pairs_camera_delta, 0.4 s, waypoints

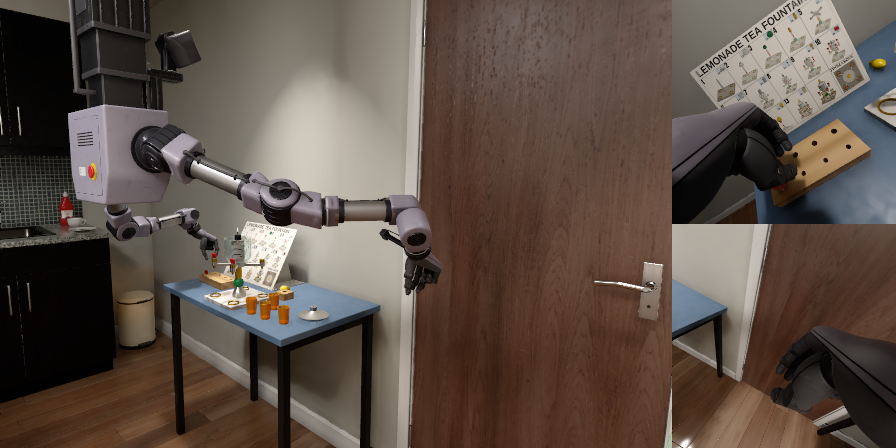R 205 173 1145, -18 93 33, 66 -13 74, 19, tips 14 30 125, 22 64 125, 5 63 125, -11 40 66, -27 38 60. L -592 154 2001, 7 100 6, -73 9 -68, 19, tips 15 -30 124, 22 -63 125, 5 -64 126, -11 -40 66, -27 -38 60. Base. Camera 557, 1 -99 -13

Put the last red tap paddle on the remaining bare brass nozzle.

R: position x=+0 y=+0 z=+0 grip=+1 thumb thumb_x=+0 thumb_y=+0 thumb_z=+0 index index_x=+0 index_y=+0 index_z=+0 middle middle_x=+0 middle_y=+0 middle_z=+0 ring ring_x=+0 ring_y=+0 ring_z=-1 little little_x=+0 little_y=+0 little_z=+0 | L: position x=-19 y=+14 z=+68 rotation rx=+2.0 ry=-1.0 rz=+2.2 grip=+1 thumb thumb_x=+0 thumb_y=+0 thumb_z=+0 index index_x=+0 index_y=-1 index_z=+0 middle middle_x=+0 middle_y=+0 middle_z=+0 ring ring_x=+0 ring_y=+0 ring_z=-1 little little_x=+0 little_y=+0 little_z=+0 | base forward=+0 left=+0 turn_left=+0.0
